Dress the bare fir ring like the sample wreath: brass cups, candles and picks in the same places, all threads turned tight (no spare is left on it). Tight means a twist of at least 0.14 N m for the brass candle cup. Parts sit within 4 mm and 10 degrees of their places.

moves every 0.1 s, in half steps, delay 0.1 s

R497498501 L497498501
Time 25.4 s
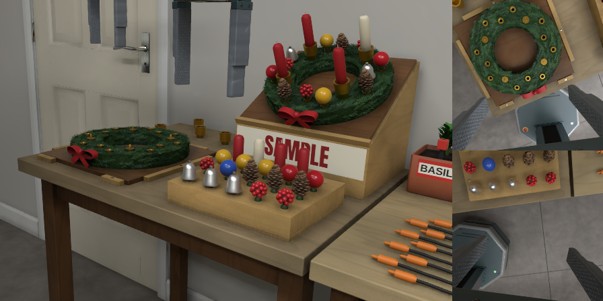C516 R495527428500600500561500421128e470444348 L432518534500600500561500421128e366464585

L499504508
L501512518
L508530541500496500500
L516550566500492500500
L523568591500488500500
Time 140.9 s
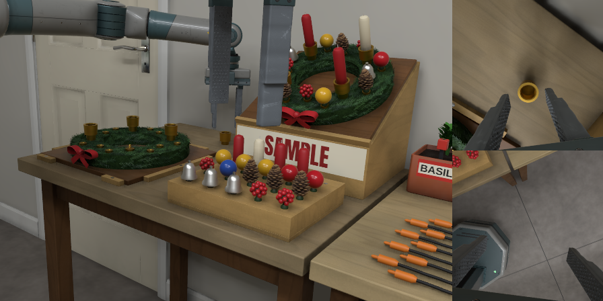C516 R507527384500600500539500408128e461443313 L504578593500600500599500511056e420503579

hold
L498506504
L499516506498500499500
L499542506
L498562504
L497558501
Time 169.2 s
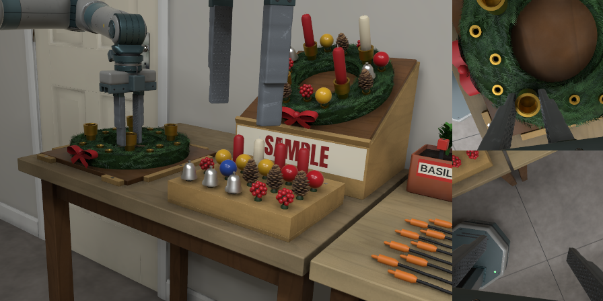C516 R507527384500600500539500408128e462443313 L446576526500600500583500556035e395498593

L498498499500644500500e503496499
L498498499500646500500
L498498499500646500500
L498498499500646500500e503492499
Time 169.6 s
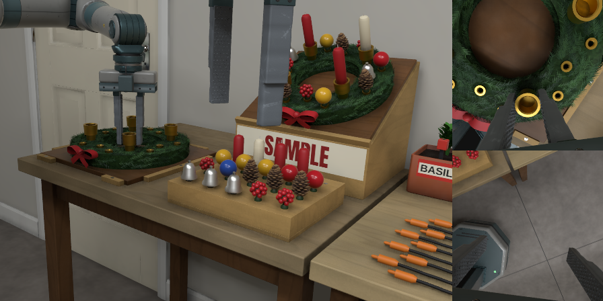C516 R507527384500600500539500408128e462443313 L446576526500600500599500483035e395498593

L498498499500646500500
L496498498500646500500
L496498498500640500500
L496498498500604500500
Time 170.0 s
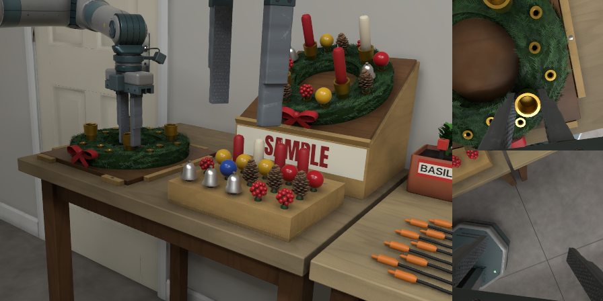C516 R507527384500600500539500408128e462443313 L446576526500600500560500420035e395497593

L498498499500562500500
hold
hold
hold
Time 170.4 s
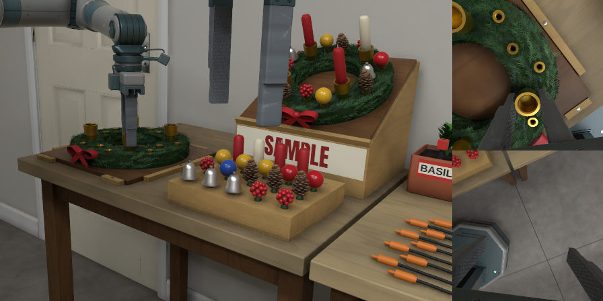C516 R507527384500600500539500408128e462443313 L446576526500600500538500408035e395497593

hold
L498498499500504500511
hold
hold
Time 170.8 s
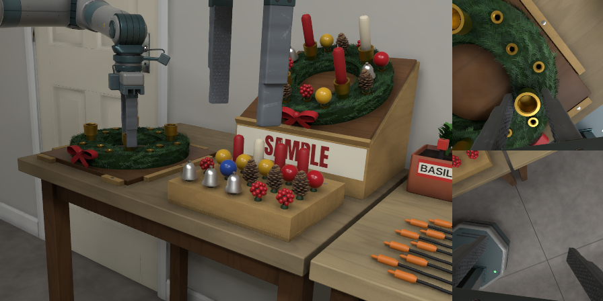C516 R507527384500600500539500408128e462443313 L446576526500600500537500407046e395497593

hold
L497496501
L497474501e502480496
L497450501
L498428499
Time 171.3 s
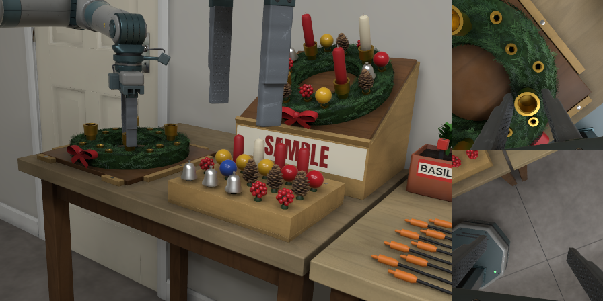C516 R507527384500600500539500408128e462443313 L446575526500600500536500407046e395497593

L498420499
L498438499
hold
hold
